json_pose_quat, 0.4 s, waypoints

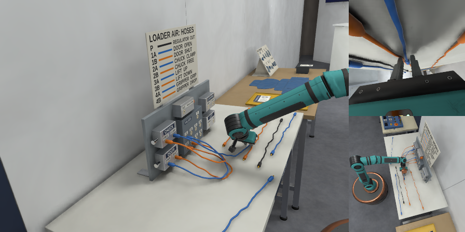R 639 57 20, 9 -70 -70, 99 13 0, 20. Camera 63 1135 650, 66 -66 -36, -73 -68 -8
{"arm": {"position": [0.639, 0.057, 0.020], "rotation": [0.289, 0.607, 0.696, -0.253], "gripper": 0.020}}

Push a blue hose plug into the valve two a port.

{"arm": {"position": [0.638, 0.031, 0.016], "rotation": [0.287, 0.608, 0.696, -0.252]}}
